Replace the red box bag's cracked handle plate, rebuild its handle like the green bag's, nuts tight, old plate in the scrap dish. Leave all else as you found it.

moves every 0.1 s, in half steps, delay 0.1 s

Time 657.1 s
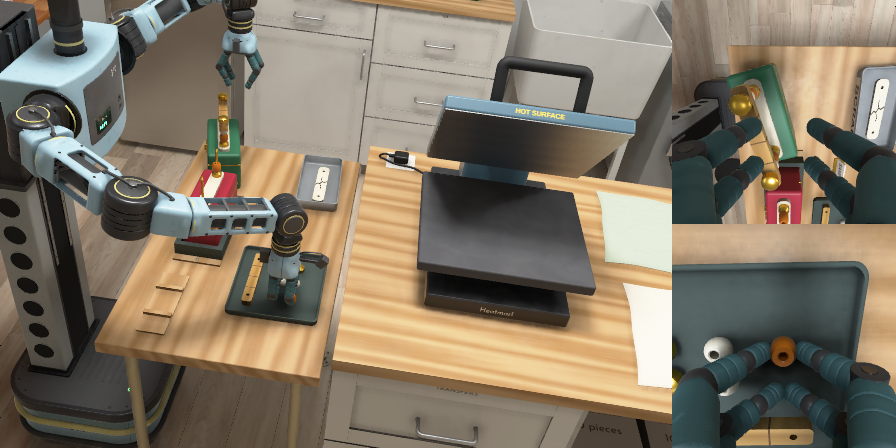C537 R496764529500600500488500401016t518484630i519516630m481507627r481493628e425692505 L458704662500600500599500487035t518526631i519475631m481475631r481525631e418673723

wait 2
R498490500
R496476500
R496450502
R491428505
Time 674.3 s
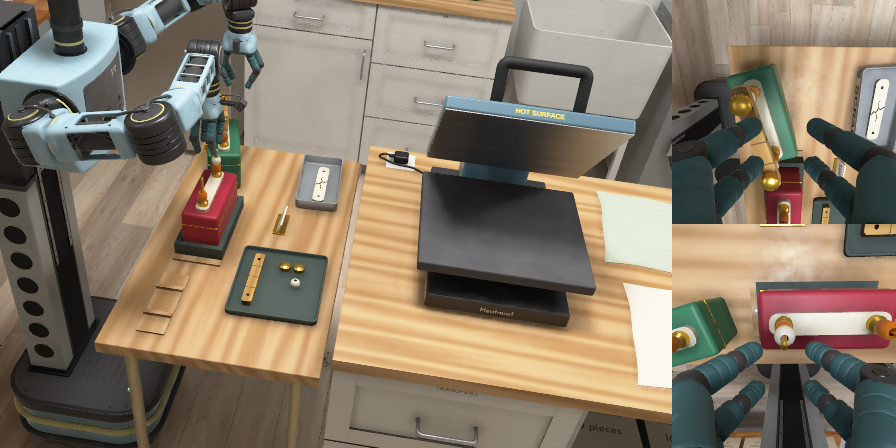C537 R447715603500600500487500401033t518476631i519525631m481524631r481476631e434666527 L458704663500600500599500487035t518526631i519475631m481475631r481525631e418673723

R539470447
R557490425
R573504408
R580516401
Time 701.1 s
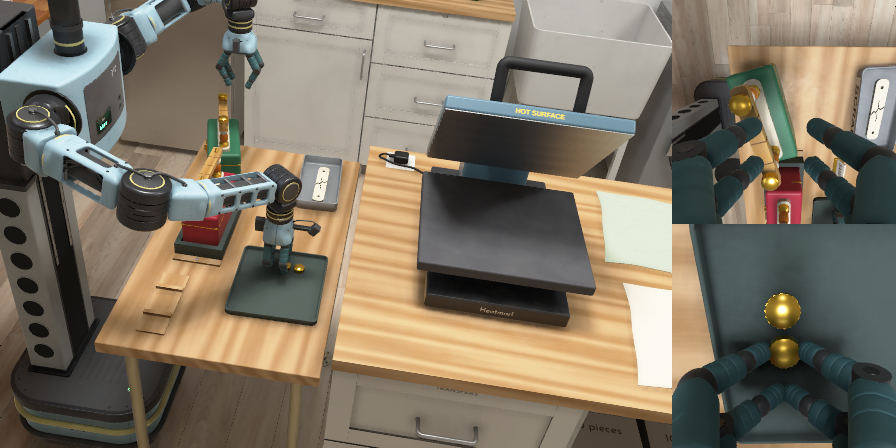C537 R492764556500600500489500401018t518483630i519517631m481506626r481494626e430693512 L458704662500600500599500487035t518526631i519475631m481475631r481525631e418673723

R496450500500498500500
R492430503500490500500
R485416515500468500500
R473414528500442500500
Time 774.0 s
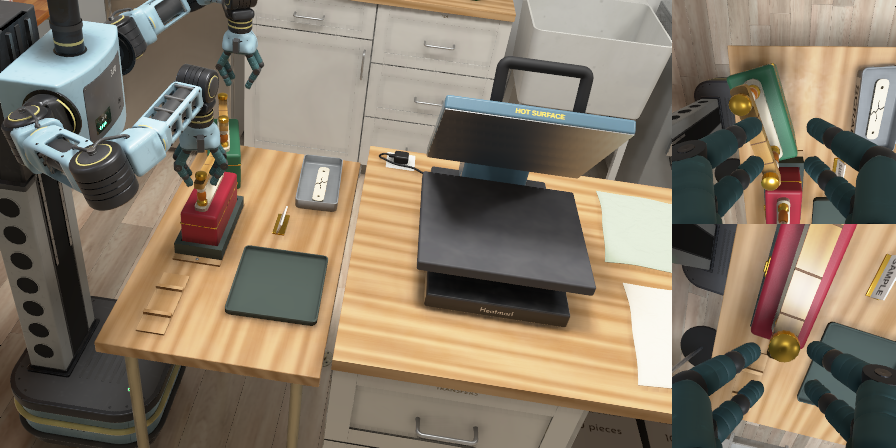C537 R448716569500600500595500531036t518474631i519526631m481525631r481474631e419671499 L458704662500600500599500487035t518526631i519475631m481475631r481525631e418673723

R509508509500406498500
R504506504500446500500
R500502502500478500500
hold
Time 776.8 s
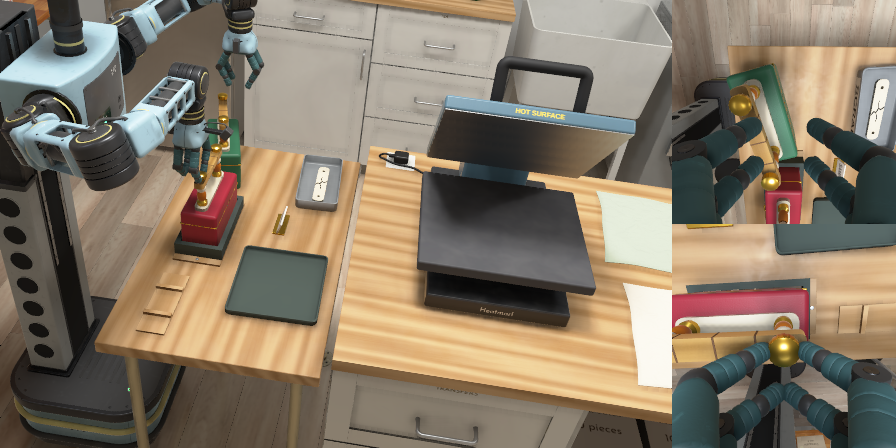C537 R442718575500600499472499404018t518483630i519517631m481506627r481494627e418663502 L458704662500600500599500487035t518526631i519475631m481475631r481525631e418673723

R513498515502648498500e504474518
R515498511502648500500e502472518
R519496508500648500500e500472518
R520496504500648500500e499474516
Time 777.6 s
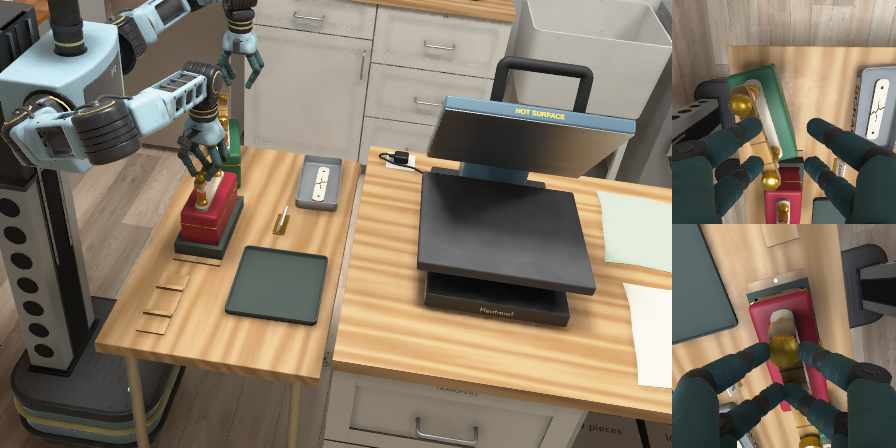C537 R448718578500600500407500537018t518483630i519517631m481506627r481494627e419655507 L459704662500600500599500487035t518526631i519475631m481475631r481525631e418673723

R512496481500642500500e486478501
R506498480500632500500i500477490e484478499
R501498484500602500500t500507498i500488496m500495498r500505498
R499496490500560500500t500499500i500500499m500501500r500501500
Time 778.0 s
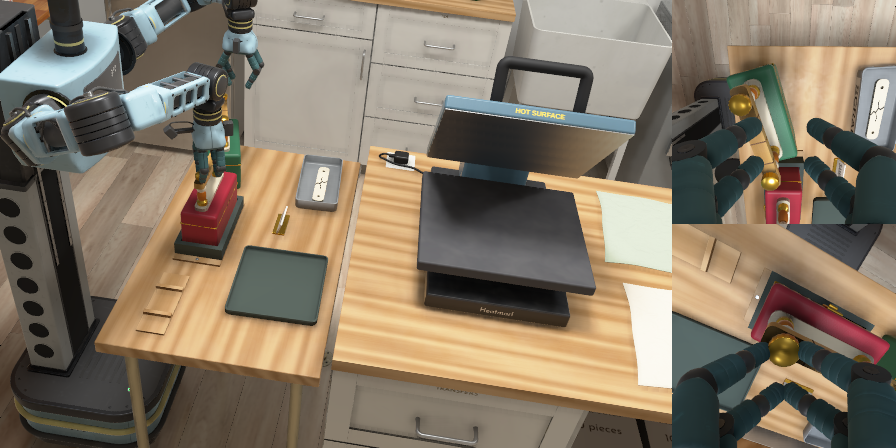C537 R451718574500600500475500597018t518483630i519517631m481506627r481494627e416651507 L459704662500600500599500487035t518526631i519475631m481475631r481525631e418673723

Rt500498500i500502500m500502500r500498500
R498498498t500496500i500504500m500504500r500496500
Rt500492500i500508500m500512501r500487501
Rt500491500m500515502r500485502
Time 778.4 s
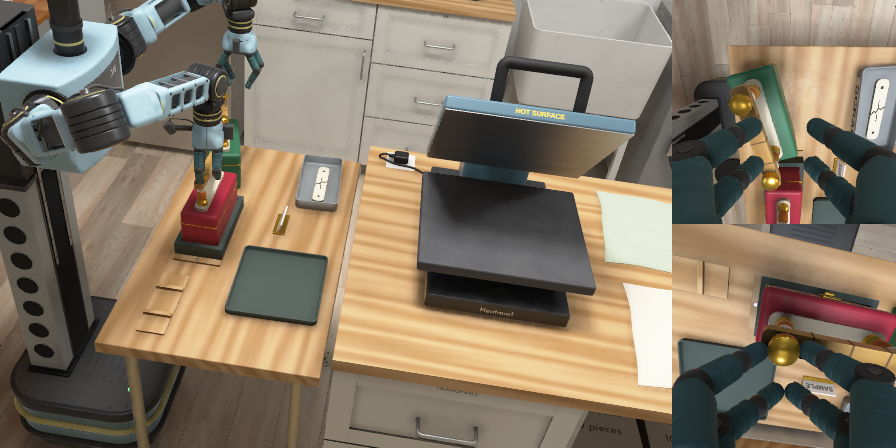C537 R451718574500600500493500600025t518479631i519521631m481509628r481491627e415650507 L458704662500600500599500487035t518526631i519475631m481475631r481525631e418673723

Rt500496500i500504500m500514503r500486503
Rm500509502
R496496502500480500500r500495501
R495488508500446500500m500503501r500497501
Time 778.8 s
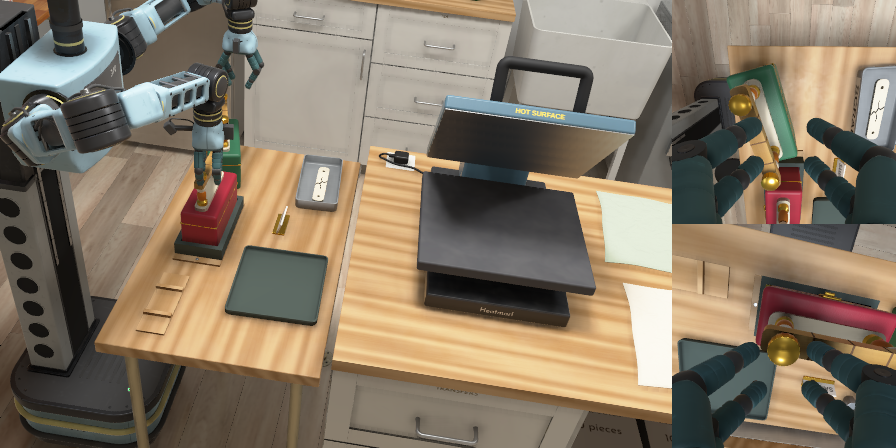C537 R451718574500600500492500600036t518473631i519526631m481523630r481477630e415650507 L459704662500600500599500487035t518526631i519475631m481475631r481525631e418673723

R493486513500408498500
R488490517500380498500
R484496517500364500500
R481498514500356500500e514520501
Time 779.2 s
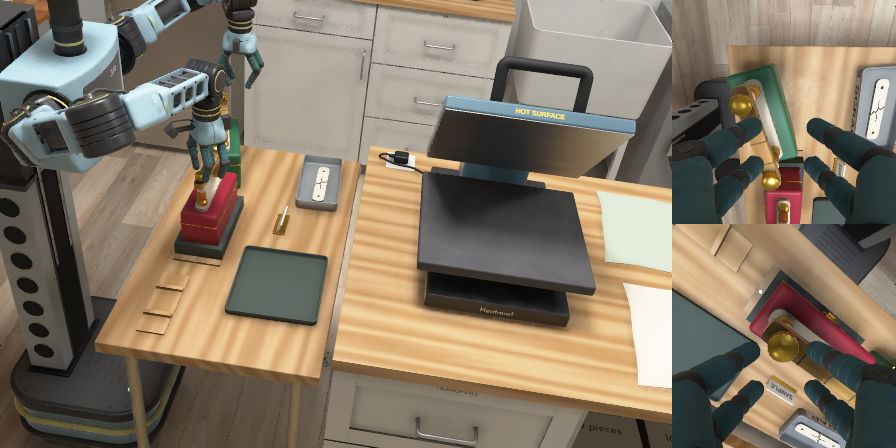C537 R450716576500600500449500586036t518474631i519526631m481525631r481474631e417652507 L458704662500600500599500487035t518526631i519475631m481475631r481525631e418673723

R479500510500354500500
R475500506500352500500
R474500500500352500500
R474500496500354500500
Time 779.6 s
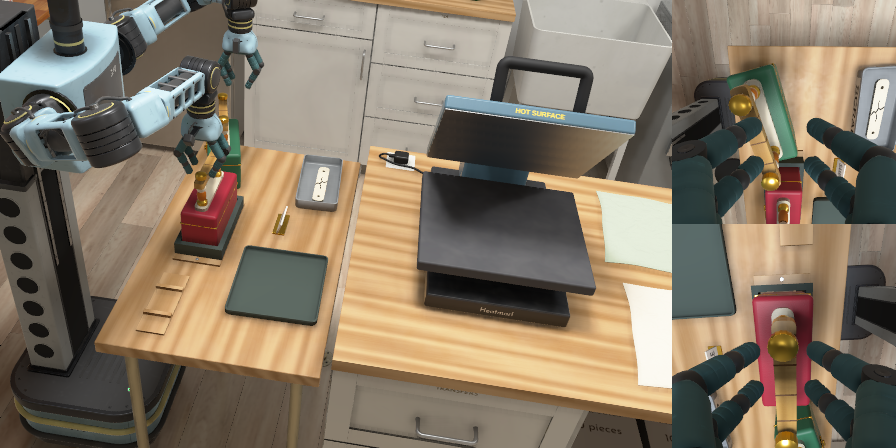C537 R447716578500600500400500505036t518474631i519526631m481526631r481474631e419656507 L458704662500600500599500487035t518526631i519475631m481475631r481525631e418673723

R477500490500354500500e500522484
R479500486500354500500e498522484
R482498482500352500500e494522481
R484500478500352500500e494526481
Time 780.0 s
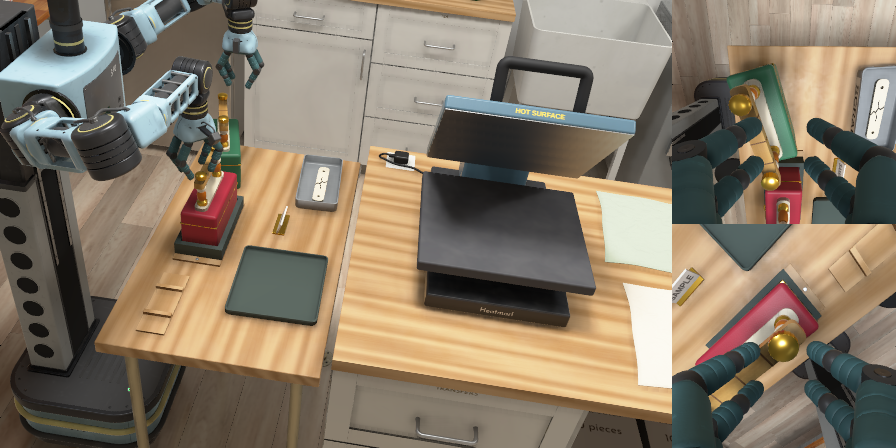C537 R443716577500600500425500434036t518474631i519526631m481526631r481474631e419660504 L459704662500600500599500487035t518526631i519475631m481475631r481525631e418673723

R490498477500354500500
R496500476500354500500
R502500476500354500500
R506500478500352500500e495524486
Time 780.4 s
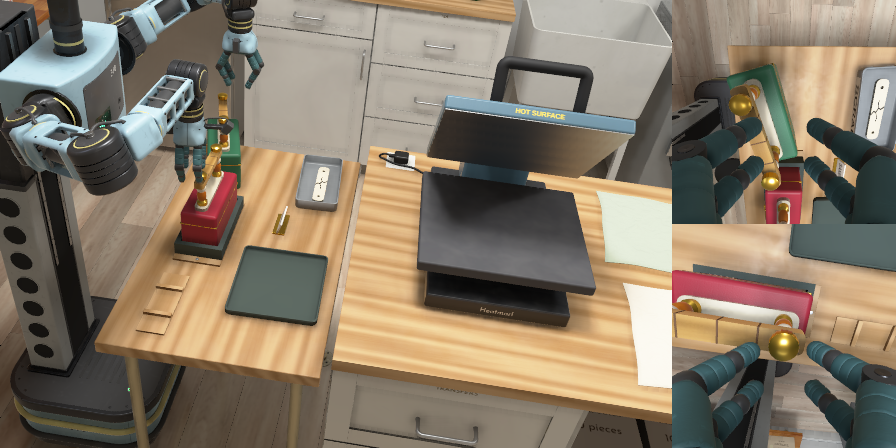C537 R442716573500600500514500401036t518474631i519526631m481526631r481474631e418665500 L458704662500600500599500487035t518526631i519475631m481475631r481525631e418673723

R510500481500352498500e495518489
R514500483500352498500
R517498488500354500500
R519498492498354500500
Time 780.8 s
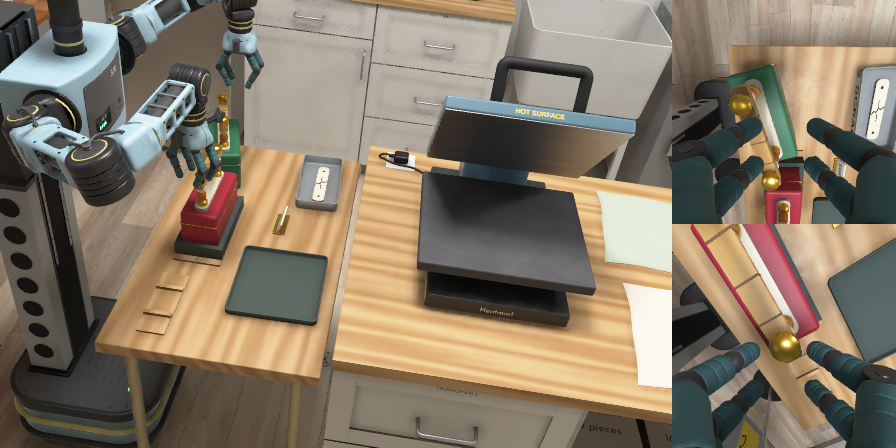C537 R444716570500600500580500440036t518474631i519526631m481526631r481474631e417669498 L458704662500600500599500487035t518526631i519475631m481475631r481525631e418673723

R520500496498354500500
R520502502500352500500e513514509
R520506506500358500500e513514509
R515510509500368498500e515514513
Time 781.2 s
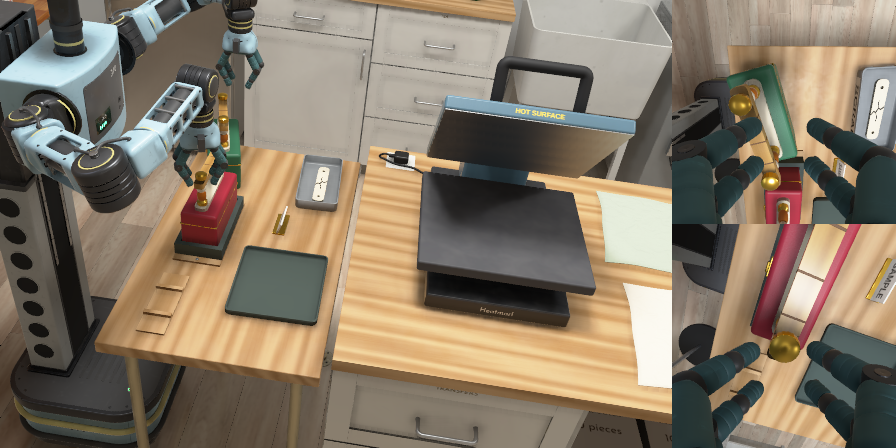C537 R448716569500600500594500534036t518474631i519526631m481526631r481474631e419672499 L459704662500600500599500487035t518526631i519475631m481475631r481525631e418673723

R511510509500398498500e511512509
R506506505500440500500
R500502502500474500500
R498500500
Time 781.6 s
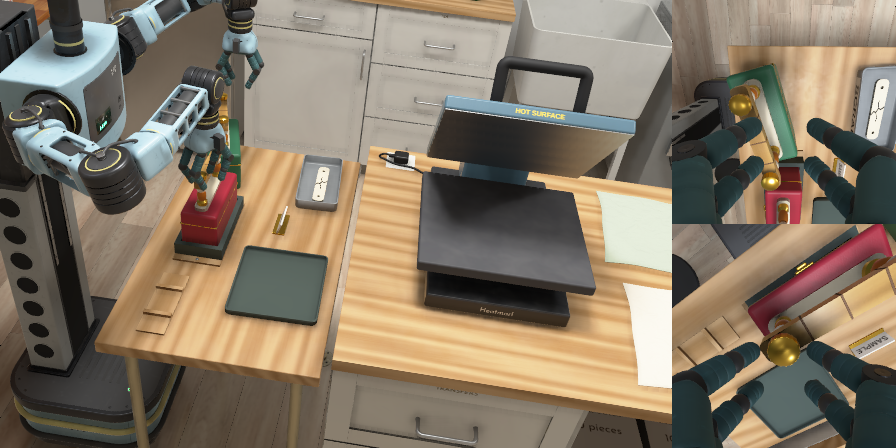C537 R450718570500600500562500578036t518474631i519526631m481526631r481474631e421674500 L459704662500600500599500487035t518526631i519475631m481475631r481525631e418673723

hold
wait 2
R498498498t500505500i500494500m500494500r500506500
Rt500511500i500488500m500488500r500512500
Rt500511500m500489500
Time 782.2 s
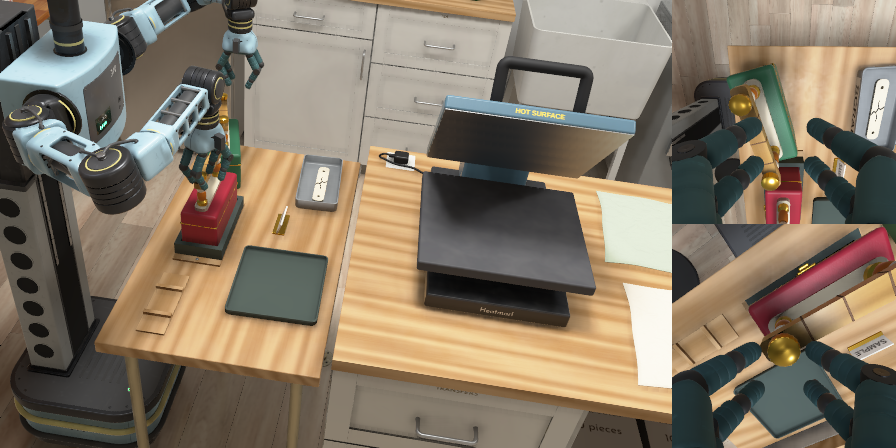C537 R450718570500600500561500579031t518476631i519523631m481523631r481477631e421674501 L458704662500600500599500487035t518526631i519475631m481475631r481525631e418673723

Rt500502500i500495499m500494499r500505499
Rt500507497i500486494m500487494r500513494
Rt500515493i500474487m500478488r500522488
R496500498500506500500t500519491i500470484m500475485r500525486
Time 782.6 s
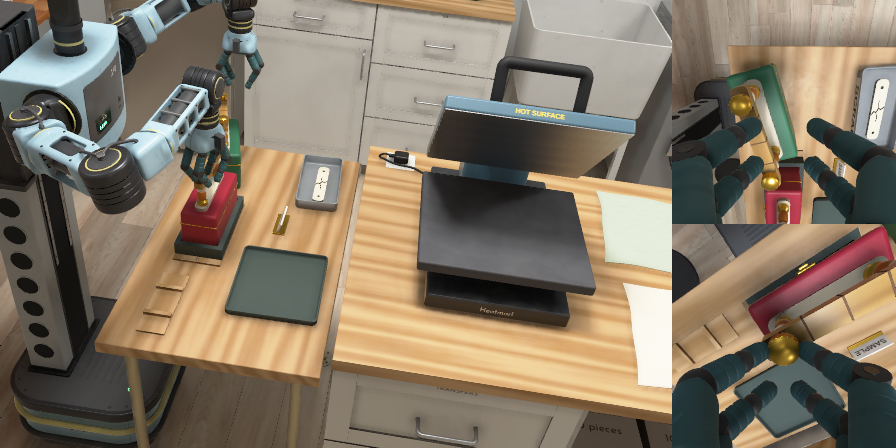C537 R450717570500600500561500579021t518482631i519518631m481513630r481486630e421674501 L458704662500600500599500487035t518526631i519475631m481475631r481525631e418673723

R492498495500538500500m500483490r500517490
R489496491500576500500t500519492i500469484m500482490r500518490
R483496490500610500500
R479496490500630500500
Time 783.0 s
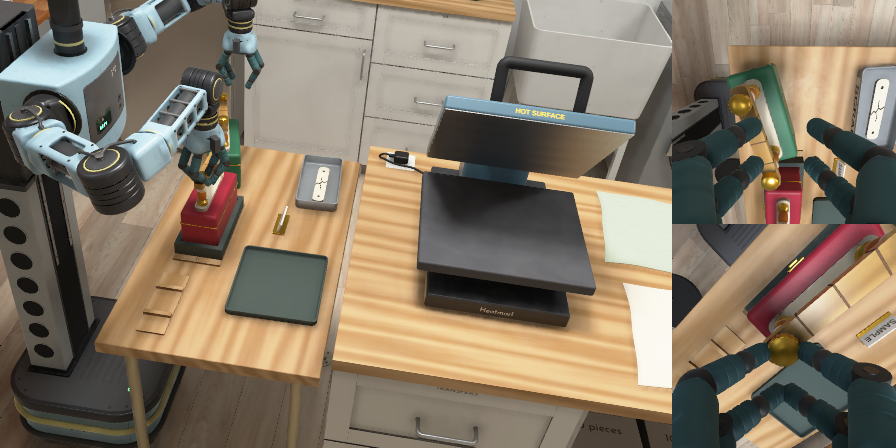C537 R449718569500600500581500559018t518483630i519517631m481505626r481495626e420674500 L459704662500600500599500487035t518526631i519475631m481475631r481525631e418673723

R476496494500640500500e485486487
R474496498500644500500e487480491
R474496504502644500500e490478497
R475496508502644500500e494482499
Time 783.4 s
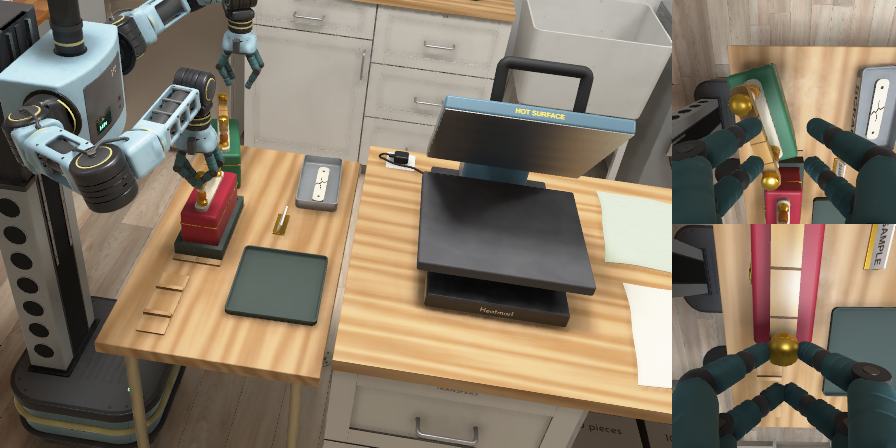C537 R446718569500600500600500491018t518483630i519517631m481505627r481495626e418672498 L458704662500600500599500487035t518526631i519475631m481475631r481525631e418673723

R479496512502644500500e498480504
R482496516500644500500e503480508
R486496519500644500500e505478513
R490496521500644500500e507476515
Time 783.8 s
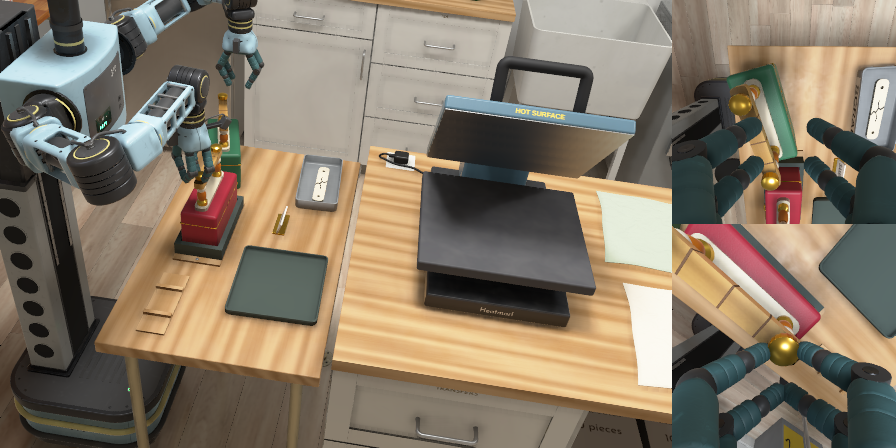C537 R442718571500600500549500413018t518483630i519517631m481505627r481495626e418668499 L459704662500600500599500487035t518526631i519475631m481475631r481525631e418673723

R496496524502644498500e506476517
R500496522502644498500e508476519
R504496520500636498500e508478519
R506496517500620500500e506480517
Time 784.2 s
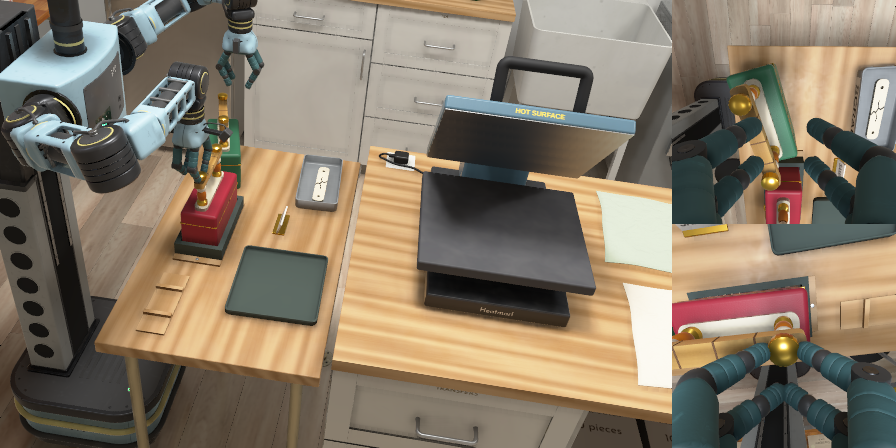C537 R442718575500600500465500406018t518483630i519517631m481505627r481495626e419664502 L459704662500600500599500487035t518526631i519475631m481475631r481525631e418673723

R505496511500580500500e505486513
hold
hold
hold
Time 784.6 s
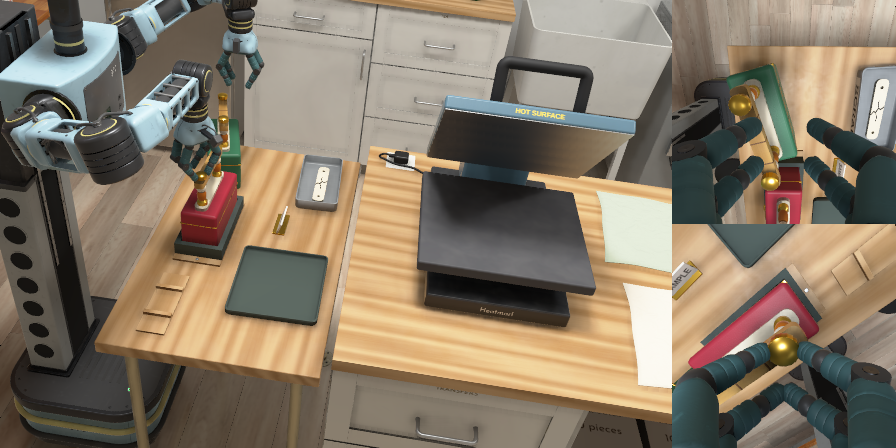C537 R443718577500600500428500430018t518483630i519517631m481505627r481495626e420662504 L459704662500600500599500487035t518526631i519475631m481475631r481525631e418673723

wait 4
R496494500
hold
hold
hold
R500496502500524498500
R504496504500550498500
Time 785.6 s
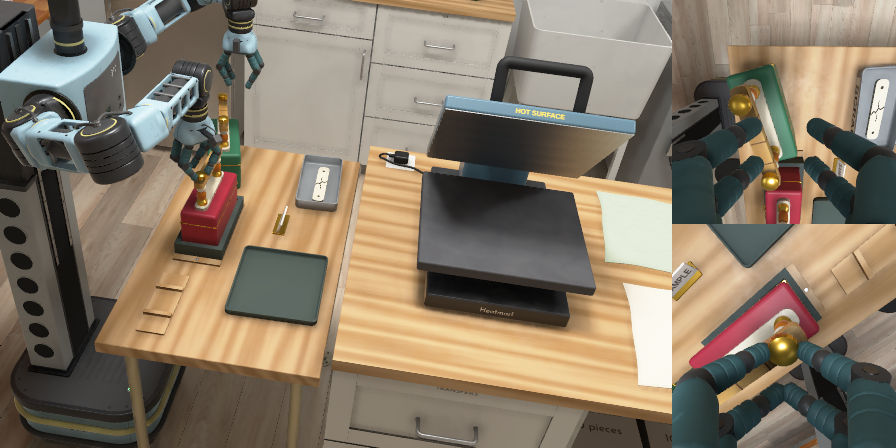C537 R443718577500600500428500430018t518483630i519517631m481505627r481495626e420662504 L459704662500600500599500487035t518526631i519475631m481475631r481525631e418673723

R508496505500570498500
R510496505500578500500
R510496503500580500500
R510496503500580500500e499482510
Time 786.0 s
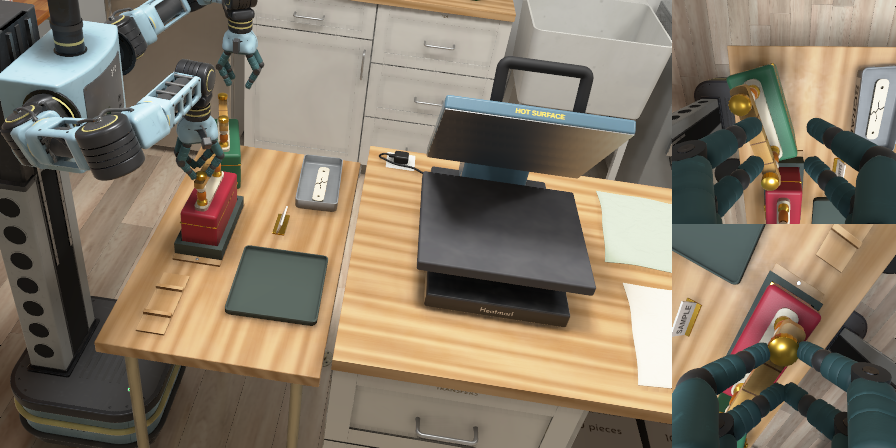C537 R445718578500600500406500465018t518483630i519517631m481505627r481495626e420660505 L459704662500600500599500487035t518526631i519475631m481475631r481525631e418673723

R510496501500582498500
R510496499500582498500
R510496497500578498500
R508496497500570500500
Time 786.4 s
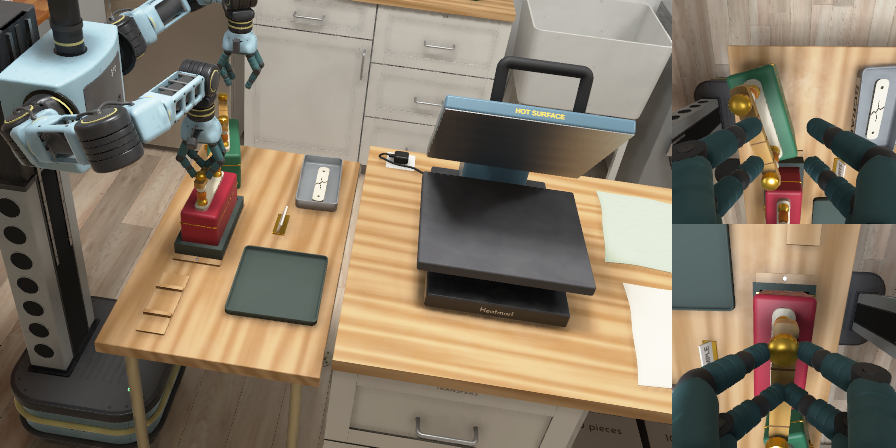C537 R447718578500600500401500513018t518483630i519517631m481505627r481495626e420658506 L459704662500600500599500487035t518526631i519475631m481475631r481525631e418673723

R504496496500548500500
hold
hold
R498496500
